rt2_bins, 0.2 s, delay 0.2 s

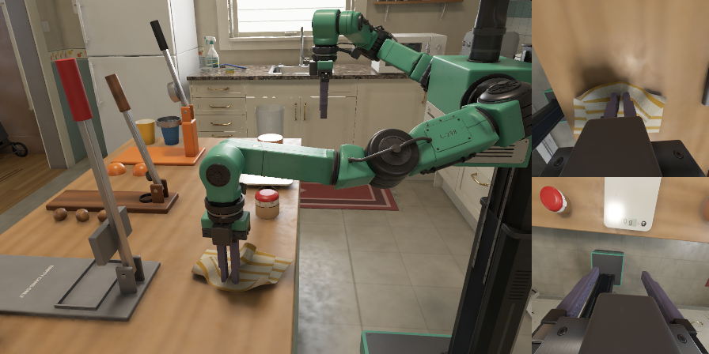R 398 -133 220, 0 0 -100, 0 -100 0, 80. L 585 352 14, 0 0 -100, 100 -6 0, 9. Camera 445 932 485, 10 -91 -41, -99 -10 -2

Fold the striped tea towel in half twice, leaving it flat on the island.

0 128 128 128 128 128 128 0 128 129 128 129 127 128 120
